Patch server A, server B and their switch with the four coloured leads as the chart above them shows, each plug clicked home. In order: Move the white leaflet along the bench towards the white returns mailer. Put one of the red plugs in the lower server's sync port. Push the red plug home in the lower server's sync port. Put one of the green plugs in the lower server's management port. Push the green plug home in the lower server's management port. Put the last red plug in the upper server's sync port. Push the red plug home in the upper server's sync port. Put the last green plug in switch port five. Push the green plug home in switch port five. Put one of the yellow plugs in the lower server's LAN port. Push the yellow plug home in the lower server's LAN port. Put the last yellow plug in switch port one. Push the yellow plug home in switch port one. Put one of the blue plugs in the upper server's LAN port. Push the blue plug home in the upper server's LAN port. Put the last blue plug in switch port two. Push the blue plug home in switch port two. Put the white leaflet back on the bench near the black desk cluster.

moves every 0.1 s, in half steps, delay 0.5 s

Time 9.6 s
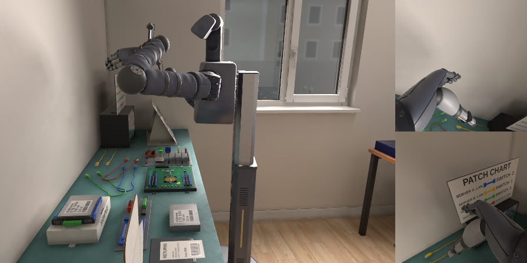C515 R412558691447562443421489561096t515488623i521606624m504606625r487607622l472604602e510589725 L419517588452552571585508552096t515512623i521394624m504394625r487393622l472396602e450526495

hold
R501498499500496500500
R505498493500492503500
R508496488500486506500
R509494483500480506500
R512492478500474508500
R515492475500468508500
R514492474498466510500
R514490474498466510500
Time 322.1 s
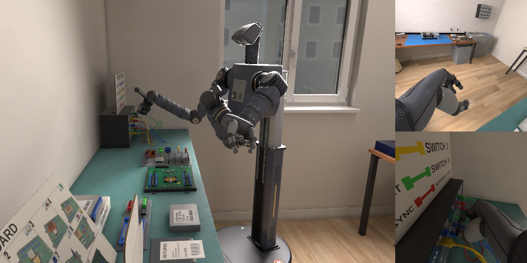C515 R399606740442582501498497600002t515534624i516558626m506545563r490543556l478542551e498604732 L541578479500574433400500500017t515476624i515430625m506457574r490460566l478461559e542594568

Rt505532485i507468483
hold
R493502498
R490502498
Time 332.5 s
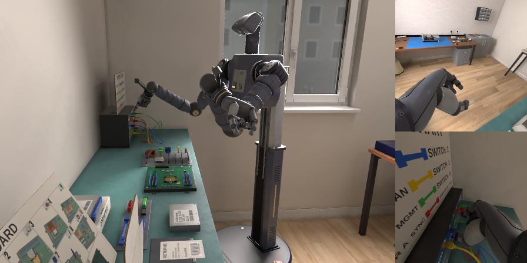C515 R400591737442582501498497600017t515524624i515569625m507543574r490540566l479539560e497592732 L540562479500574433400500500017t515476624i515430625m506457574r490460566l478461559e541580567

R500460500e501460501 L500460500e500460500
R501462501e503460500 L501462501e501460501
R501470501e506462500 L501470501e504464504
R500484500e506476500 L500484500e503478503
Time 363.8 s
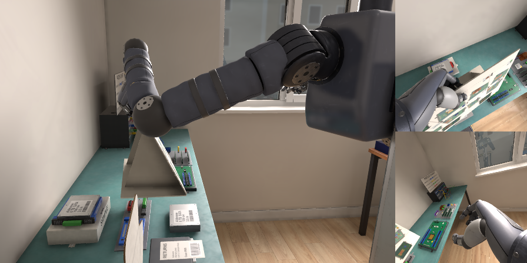C515 R595540567419558495493500600026t515519624i515575625m507544574r490540566l479539560e680573513 L455553508544579543587451501000t516460624i521447625m502450624r488453621l473450610e480540417

R501502504 Lm499512493 B559498472
B562498469
L501498504 B565498469
L503498503m500511494 B568498468
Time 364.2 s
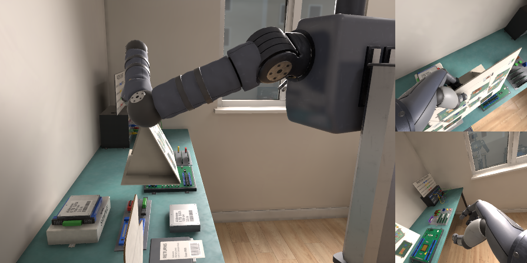C515 R595540584418558500500500600026t515519624i515575625m507544574r490540566l479539560e677573524 L452553534546579540587451495000t516460624i521448625m506449624r488453621l473450610e472540440

B570498466
Lm501510495 B571498466
Lm503508496 B572498465
B573497464
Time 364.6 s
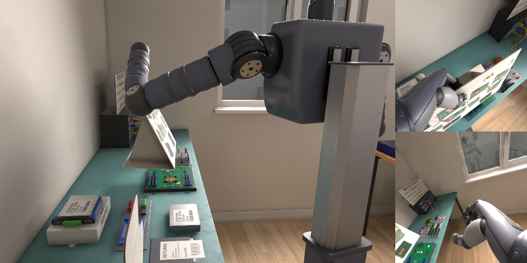C515 R598540612419558508510500600026t515519624i515575625m507544574r490540566l479539560e673573545 L450554577550579535586451486000t516460624i521448625m504450624r488453621l473450610e459540485

B572497465
Lm501510494 B571498467
B570498468
B568498467
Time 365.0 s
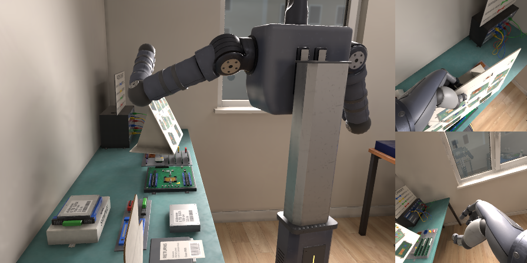C515 R603540641420558516520500598026t515519624i515575625m507544574r490540566l479539560e671573566 L452554621554579530584451478000t516460624i521447625m502450624r488453621l473450610e452540529

Lt502456470m503509495r501507496 B565498468
B562498470
B559498471
Lm500510494r502505497 B555498474
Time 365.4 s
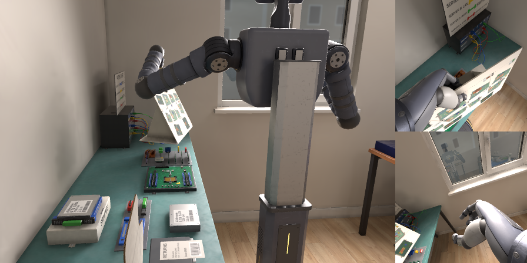C515 R612540669422558525530500595026t515519624i515575625m507544574r490540566l479539560e671573588 L460554666557579524581451469000t516460624i521448625m502450624r488452621l473450610e450540574

B550498477
B545499480
Lt501456470m502509495r501507496 B540499483
R497496494 B535499484
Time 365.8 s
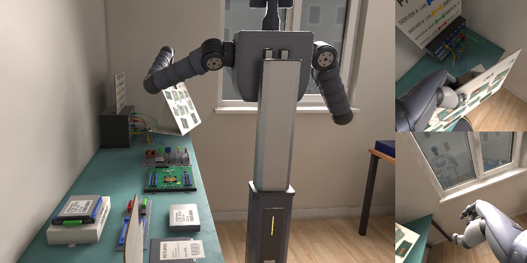C515 R621540691425558531538500592026t515519624i515575625m507544574r490540566l479539560e673573602 L469554700558579519578451462000t516460624i521448625m505449624r487453621l473450610e451540604

L499496493 B529499486
B522499490
B516499493
B509499495
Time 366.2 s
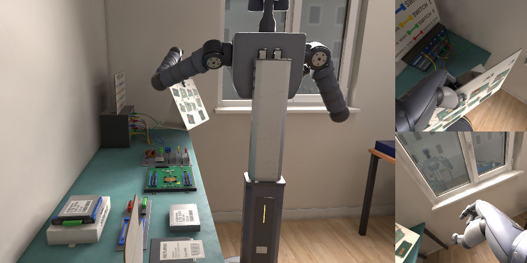C515 R631541710427558537545500589026t515519624i515575625m507544574r490540566l479539560e676573620 L480554732560579514575451456000t516460624i521448625m502450624r488452621l473450610e455540642

hold
hold
R500498494
hold
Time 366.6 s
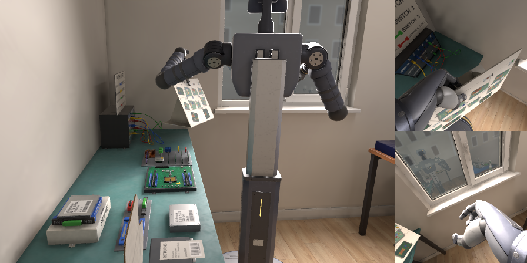C515 R635541718428558539548500588026t515519624i515575625m507544574r490540566l479539560e678573626 L486554744560579512574451454000t515460624i521448625m502450624r487452621l473450610e457540654

hold
hold
hold
hold
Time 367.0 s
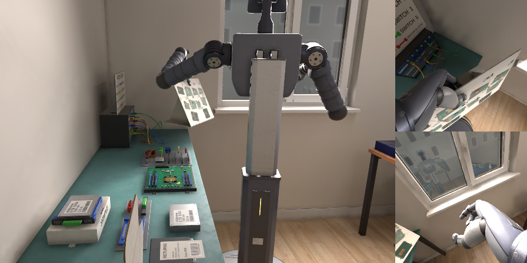C515 R635540719429558540548500587026t515519624i515575625m507544574r490540566l479539560e678573628 L486554745560579512574451453000t515460624i521448625m502450624r487453621l473450610e458540657

L499498499i498528483m503510495r502507497 B500500500
L493498507500496500500
L485500516501490499500
L473502527500482497500t501456471r502506497
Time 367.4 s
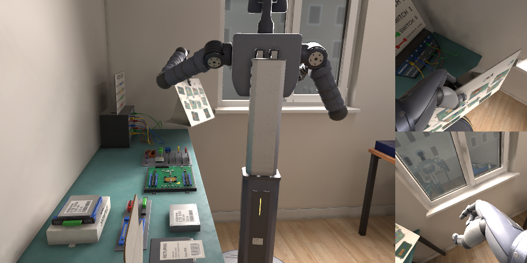C515 R636540719429558540549500587026t515519624i515575625m507544574r490540566l479539560e678573627 L486554746560579512573451453000t515460624i521448625m502450624r487453621l473450610e458540657

L465502535500478497500r502505498
L456504543503474497500
L451506547503470497500r501506497
L451510550503468497500
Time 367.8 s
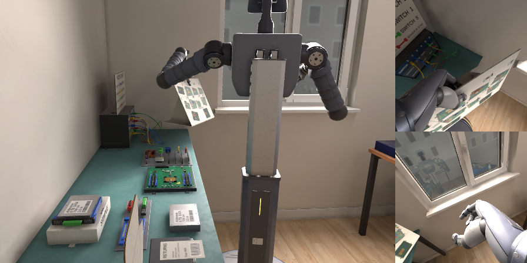C515 R636540719429558540549500587026t515519624i515575625m507544574r490540566l479539560e678573627 L485554748560579515575451455000t515460624i520448625m502450624r487453621l473450610e458540658

L450516549504466499500
L454530545504466499500t500456471m503511494r501505497
L457544536504470499500
L466566525504478499500
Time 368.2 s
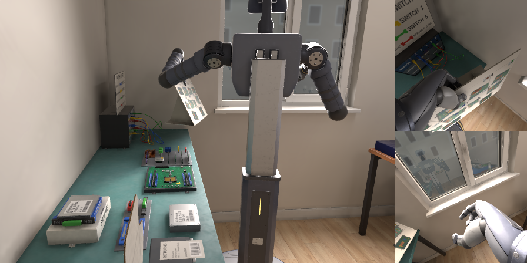C515 R636540719429558540549500587026t515519624i515575625m507544574r490540566l479539560e678573627 L475555758558577527581450470000t515460624i520448625m502450624r488452622l473450610e462539663

L474580513501486499500
L484580504r502506497
L489568500
L494554497
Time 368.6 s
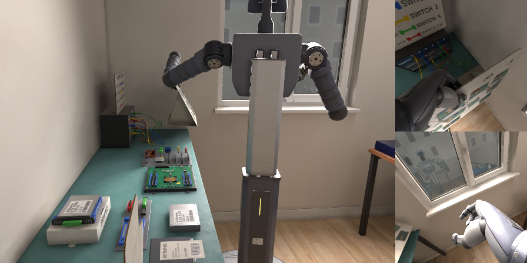C515 R636540719429558540549500587026t515519624i515575625m507544574r490540566l479539560e678573627 L465562768551575542585449489000t515460624i520448625m502450624r487452621l473450610e466539668

L494540497r502508496
L497530497
L497526497
L499522499
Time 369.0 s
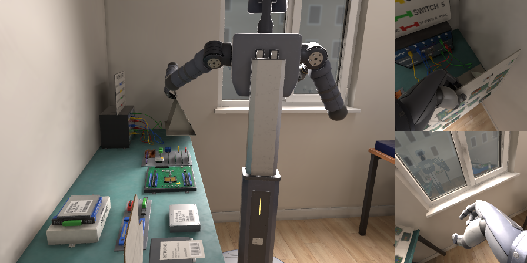C515 R636540719429558540549500587026t515519624i515575625m507544574r490540566l479539560e678573627 L461579771548575545586449493000t515460624i520448625m502450624r488452621l473450610e469544667

L501518499
L501512499
L501510499r501506496
L500508500
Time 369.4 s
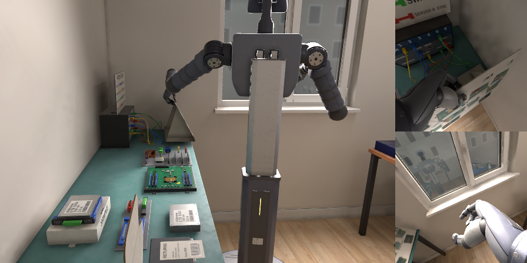C515 R636540719429558540549500587026t515519624i515575625m507544574r490540566l479539560e678573627 L460587770548575545586449493000t515460624i520448625m502450624r488453621l473450610e470547666

L499506499
L499504499
L501502499
L501502499m503512493r501506497
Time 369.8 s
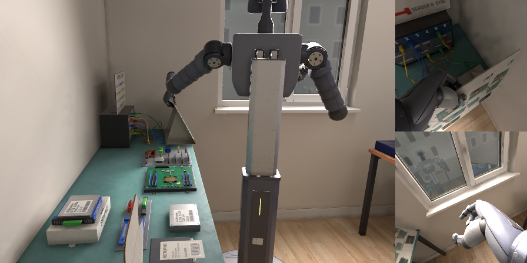C515 R636540719429558540549500587026t515519624i515575625m507544574r490540566l479539560e678573627 L460590770548575545586449493000t515460624i520448625m502450624r488453621l473450610e470548666

hold
hold
Lm500509495
hold
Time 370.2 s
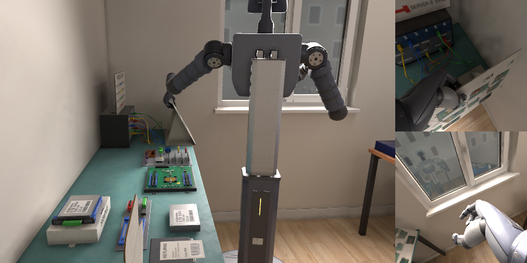C515 R636540719429558540549500587026t515519624i515575625m507544574r490540566l479539560e678573627 L460592770548575545586449493000t515460624i520448625m502450624r488452621l473450610e471548666

hold
Lt498475489i499515493m499505498r501503499
Lt500501500i500501500m500501500r500501500
Lt500501500i501499500m500499500r500499500l500498500
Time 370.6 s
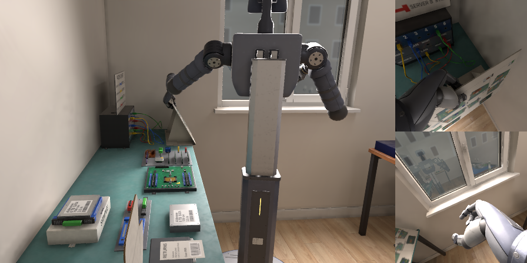C515 R636540719429558540549500587026t515519624i515575625m507544574r490540566l479539560e678573627 L460592770548575545586449493000t515460624i520448625m506449624r488453621l473450610e471548666

Lt501502500i502497500m501497500r500497500l500497500
L500500500501500501500t500502500i501496500m501496500r500495500l500495500
Lt500507500i500491500m500491500r500491500l499490500
Lt500515500i501481500m499487500r500482501l500479500
Lt500515500i500481500m499486500r500479500l500480500
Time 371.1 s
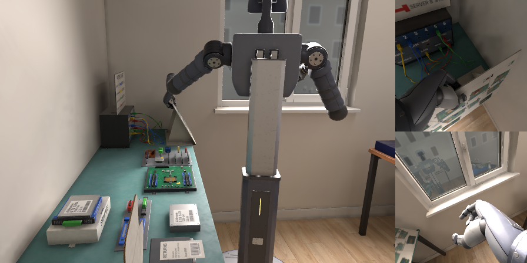C515 R636540719429558540549500587026t515519624i515575625m507544574r490540566l479539560e678573627 L460592770548575545586449493000t515463624i519447625m507448625r488452621l473449609e471548666

Lt500511500i500488500m498487500
Lr500491500l500494499
Lm498496500
hold
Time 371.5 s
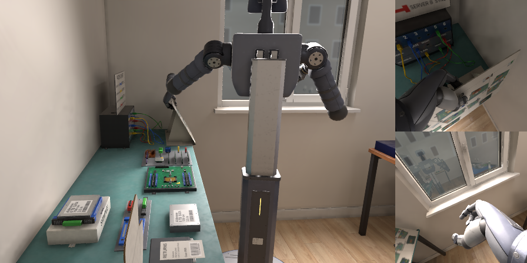C515 R636540719429558540549500587026t515519624i515575625m507544574r490540566l479539560e678573627 L460592770548575546586449493010t515467624i520441625m507442625r488445621l472442610e471549666

hold
hold
hold
hold
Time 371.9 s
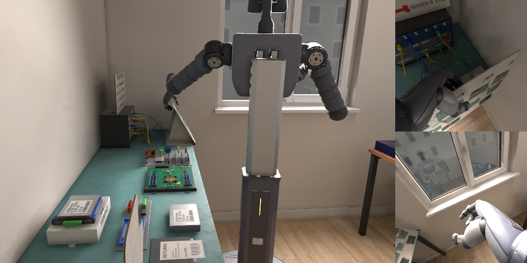C515 R636540719429558540549500587026t515519624i515575625m507544574r490540566l479539560e678573627 L460592770548575546586449493039t515480624i520426625m505427625r488426621l472424609e471549666

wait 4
L499496499
L495492494
L491484490e482490489
L486476485e479488486
L481470482
L477466478
L477464478
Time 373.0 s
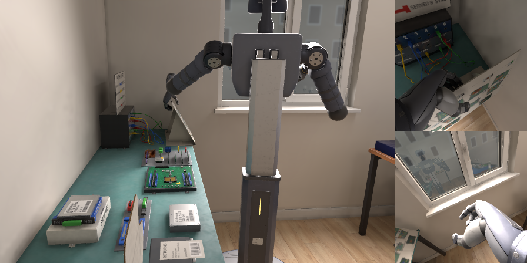C515 R636540719429558540549500587026t515519624i515575625m507544574r490540566l479539560e678573627 L459591770548575546586449493039t515480624i520426625m504426625r488425622l472424609e470548666

L482468481
L485476484
L489482488
L492486491
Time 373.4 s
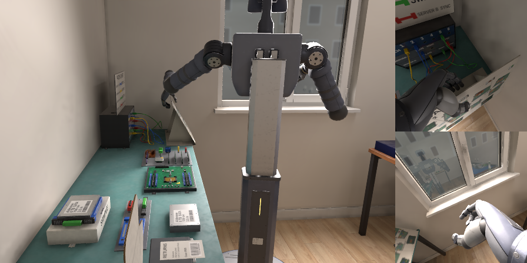C515 R636540719429558540549500587026t515519624i515575625m507544574r490540566l479539560e678573627 L456586767548575546586449493039t515480624i520426625m504426625r488425622l472424609e467547663

L493490495
L496494498
L499496499
hold
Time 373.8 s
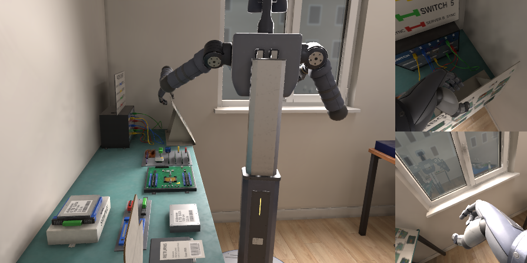C515 R636540719429558540549500587026t515519624i515575625m507544574r490540566l479539560e678573627 L452580763548575546586449493039t515480624i520426625m504426625r488425622l472424609e463545660

hold
L500484500
L501468499
L514450492504502502500
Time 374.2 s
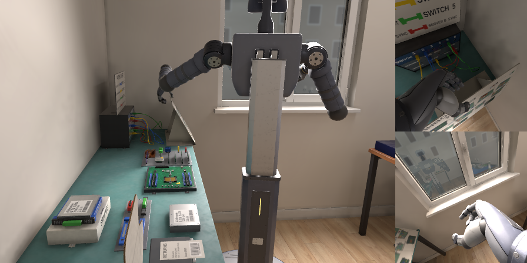C515 R636540719429558540549500587026t515519624i515575625m507544574r490540566l479539560e678573627 L451578762548575546586449493039t515480624i520426625m504426625r488425622l472424609e461544659

L532440487507504505500
L553436478514508512500
L571438470521512516500
L581442467525514518500e472500449
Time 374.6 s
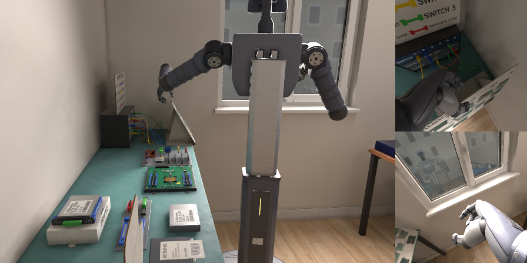C515 R636540719429558540549500587026t515519624i515575625m507544574r490540566l479539560e678573627 L451576762548575546586449493039t515480624i520426625m504426625r488425622l472424609e461543659

L584444467526516517500
L584448467526516517500
L584448467526516517500
L584448467526516517500
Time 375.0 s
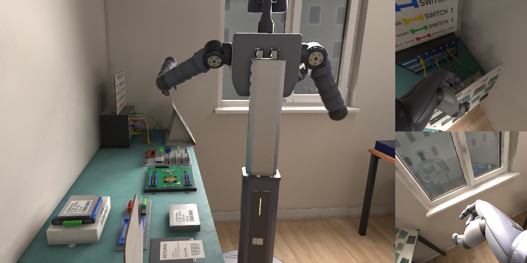C515 R636540719429558540549500587026t515519624i515575625m507544574r490540566l479539560e678573627 L459563758545574550589456486039t515480624i520426625m504426625r488425622l472424609e458542655

L582450468526514517500
L572456472523512514500
L562462476521512511500
L548470481517510509500e501502499
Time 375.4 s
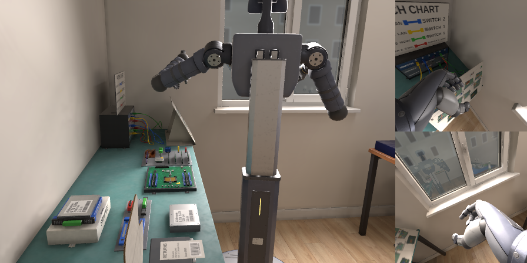C515 R636540719429558540549500587026t515519624i515575625m507544574r490540566l479539560e678573627 L479549750541568561591475467039t515480624i520426625m504426625r488425622l472424609e453542644

L536478486512506508500e500496503
L523484490507504505500e500500503
L516490494504504502500
L509496498504502502500
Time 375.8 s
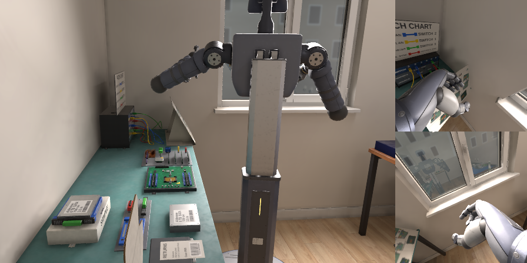C515 R636540719429558540549500587026t515519624i515575625m507544574r490540566l479539560e678573627 L495539743540561569589492455039t515480624i520426625m504426625r488425622l472424609e453544643

L504498499
hold
hold
hold
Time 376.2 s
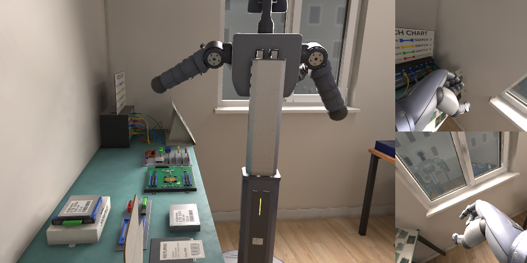C515 R636540719429558540549500587026t515519624i515575625m507544574r490540566l479539560e678573627 L501535741540558571588499452039t515480624i520426625m504426625r488425622l472424609e453544643

B501500502
B503500509
B507500519
B511500530
R496502504 L496502504 B514501540
B517501549
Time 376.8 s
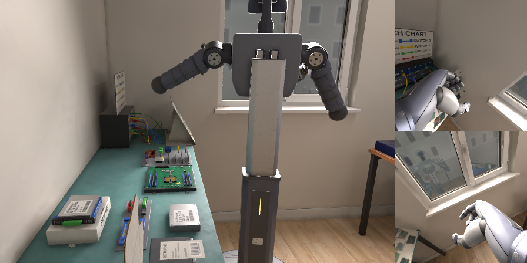C515 R636540719429558540549500587026t515519624i515575625m507544574r490540566l479539560e678573627 L502535741540557572587500451039t515480624i520426625m504426625r488425622l472424609e454545643

L496502498 B520501555
R497498500 L497500497 B523501561
B525502568
R499500501 L499500501 B526502574
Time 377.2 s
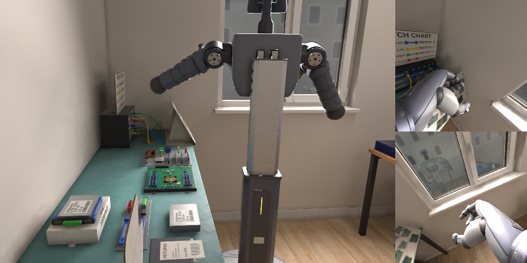C515 R628540725426558535543500590026t515519624i515575625m507544574r490540566l479539560e675573640 L493535739535557574590500457039t515480624i520426625m504426625r488425622l472424609e450545637

B528502576
B529502577
R497500500 B529502580
B529502580
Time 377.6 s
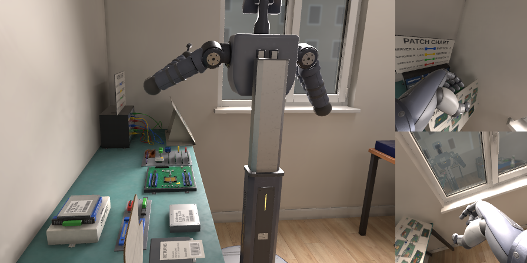C515 R604540742421558522527500596026t515519624i515575625m507544574r490540566l479539560e665573667 L468535731522557579596500474039t515480624i520426625m504426625r488425622l472424609e444544622

B529502578
B527502575
B526502571
B524502565
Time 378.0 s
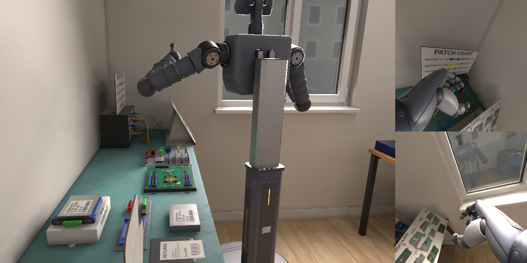C515 R568540757418558503503500600026t515519624i515575625m507544574r490540566l479539560e645573699 L439535715503557582600500497039t515480624i520426625m504426625r488425622l472424609e441544603

R503498497 B522502559
B519502552
B516501543
L503498500 B513501534
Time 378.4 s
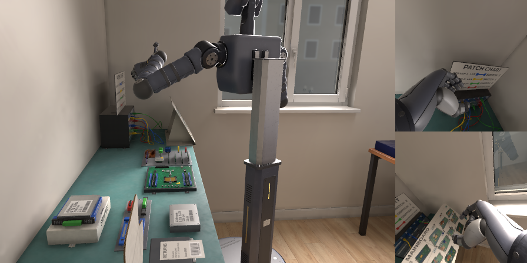C515 R530540763420558483480500598026t515519624i515575625m507544574r490540566l479539560e619573724 L414535691483557580598500520039t515480624i520426625m504426625r488425622l472424609e443544583

L504498502 B510501525
R504500502 B506501516
R506500503 L503500503
hold
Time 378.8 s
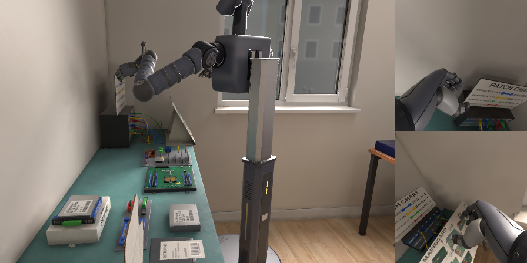C515 R501540761424558470463500593026t515519624i515575625m507544574r490540566l479539560e597573738 L400535670469557576593500537039t515480624i520426625m504426625r488425622l472424609e446544570

hold
L501498499
hold
hold
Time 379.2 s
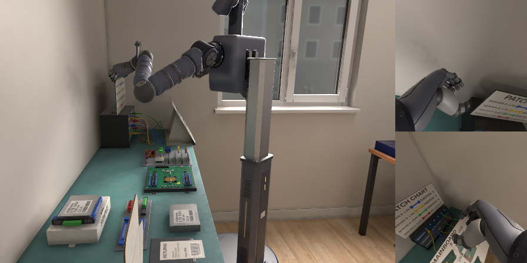C515 R491540760426558465457500590026t515519624i515575625m507544574r490540566l479539560e590573741 L395535663465557574590500543039t515480624i520426625m504426625r488425622l472424609e448544567

hold
hold
hold
R504514502t500505500i499495500
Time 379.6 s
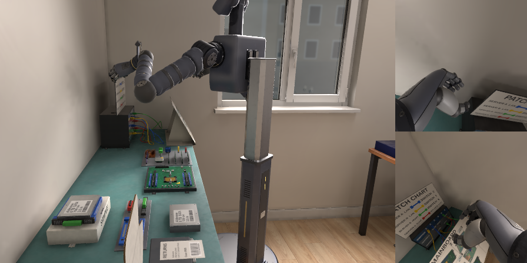C515 R492540760426558465457500590026t515519624i515575625m507544574r490540566l479539560e590573741 L396535663464557574590500543039t515480624i520426625m504426625r488425622l472424609e448545567

R505530506501498499500
R508550509501496499500t500505500i500495500
R511566509500494497500t500504500i500495500
R514580512502494496500t500504500i500495500
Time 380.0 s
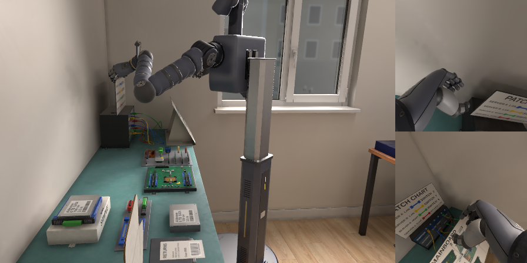C515 R491540760426558465457500590026t515519624i515575625m507544574r490540566l479539560e590573741 L395535663464557574590500543039t515480624i520426625m504426625r488425622l472424609e448545567

R516588515503494497500t500504500i500495500
R518594514503494497500t500504500i500495500
R518594514502494496500t500504500i501495500
R516594515502494496500t500504500i501495500
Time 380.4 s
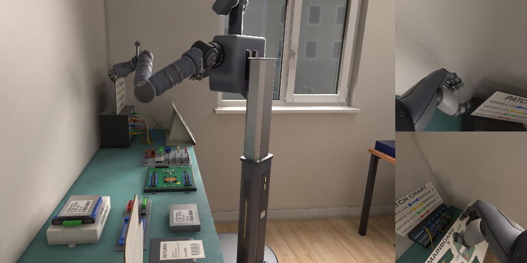C515 R492546761427559464455500589019t515523624i515571625m507544574r490540566l479539560e594575738 L395535662464557574590500543039t515480624i520426625m504426625r488425622l472424609e448545567

R516594515502494496500t500504500i501495500
R516594515503494497500t500504500i500495500
R516592515503494497500t500504500i500495500
R516592515502494496500t500504500
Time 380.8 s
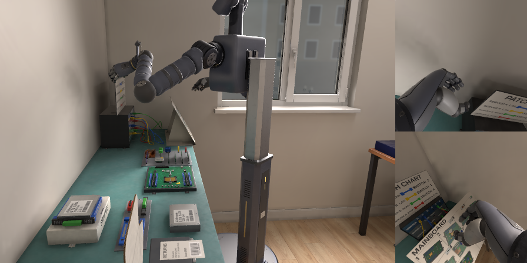C515 R496566763431561461451500587012t515527624i515565626m507544574r490540566l479539560e604577729 L395535663464557574590500543039t515480624i520426625m504426625r488425622l472424609e448545567

R516594515502494496500t500504500
R515594513503494497500t500503499i501495499
R514592512503494497500t501512496i502487495m500500498r500500498l500501498
R512582510503496497500t500503499i501497499m499500500r500500499l500500499e486508497
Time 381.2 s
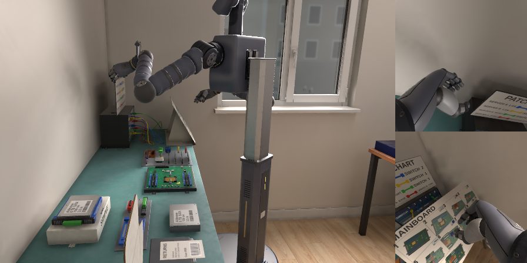C515 R499586766434563459447500585004t515532624i516559626m507544574r490540566l479539560e611576725 L395535663464557574590500543039t515480624i520426625m504426625r488425622l472424609e448545567

R510570507503498497500t500509497i501493497m500500498r500501498l500500498e482512492
R504554502501498499500t500501500i500501500m500500497r500500497l501500497
R501540501
R500528500m500500497r500500497
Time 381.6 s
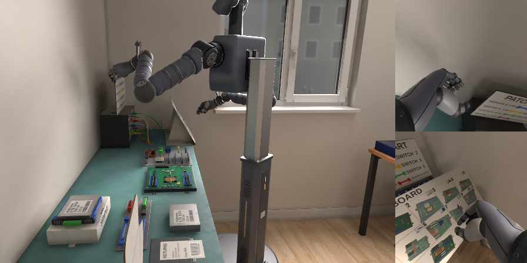C515 R503610770438566456442500582000t515537624i516554625m507544574r490540566l479539560e612576725 L395535663464557574590500543039t515480624i520426625m504426625r488425622l472424609e448545567

R500520500i500499500m500500497r500501498l500501499
R500510500t501508497i501492497
R500504500t502515495i503485494m500500497r500501498l500501498
R500502500t501512496i502488495m500500497r500500497
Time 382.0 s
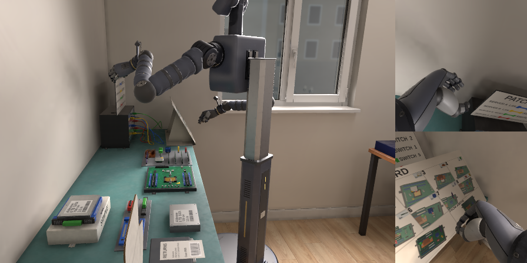C515 R505624771440567456440500580000t515540623i517552624m506544571r490540563l479539557e609578723 L395535663464557574590500543039t515480624i520426625m504426625r488425622l472424609e448545567

Rt500503499i500497499m500500497r500500497l500501498
Rt500496501i498505501m500500506r500499506l500499505
Rt500496501i499505501m500501505
R500500500m500500506
